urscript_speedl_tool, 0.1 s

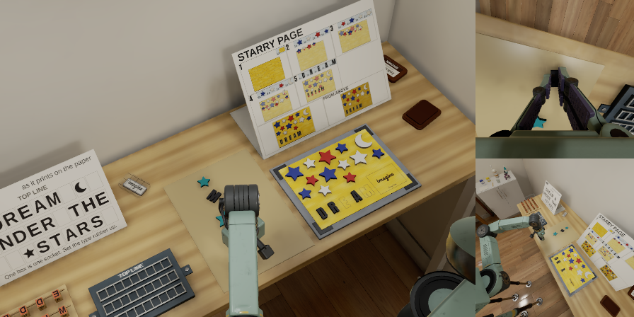R -42 1275 654, -1 100 -1, -74 -2 -67, 12. Base. Camera 2147, -4 80 60, 100 5 0

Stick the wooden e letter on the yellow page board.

speedl(in_tool([-0.002, -0.004, -0.045, 0.00, 0.00, 0.00]), a=5)
rq_move(237)
set_base([0.000, 0.000, 0.00])
